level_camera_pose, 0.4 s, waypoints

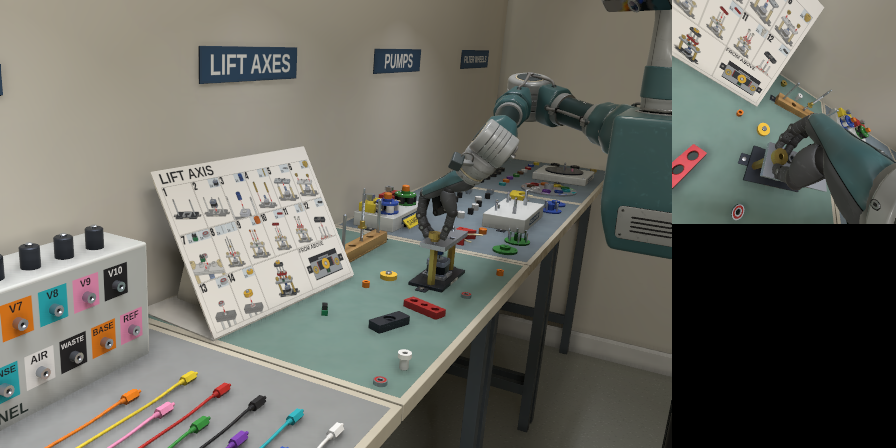R 225 382 1327, 1 100 -1, -75 1 66, 19, tips 14 29 124, 24 63 126, 6 63 125, -10 42 56, -22 42 51. Base. Camera 504, 1 27 96, 100 -5 0
R556595582501600499425501566019t500500500i500500500m500500500r500500500l500500500 B500500500

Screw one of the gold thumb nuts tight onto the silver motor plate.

R556595581501600500410501544026t501497500i500503500m500503500r500499501l501499501
